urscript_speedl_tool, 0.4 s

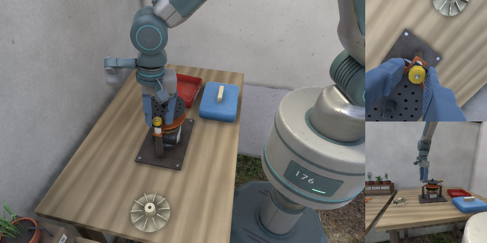R -83 451 475, -7 100 -2, -99 -7 -15, 35. Base. Camera 620, 0 69 72, 100 0 0

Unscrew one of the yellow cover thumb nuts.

speedl(in_tool([-0.027, -0.010, -0.001, 0.01, -0.16, 2.06]), a=5)
rq_move(156)
set_base([0.000, 0.000, 0.000])
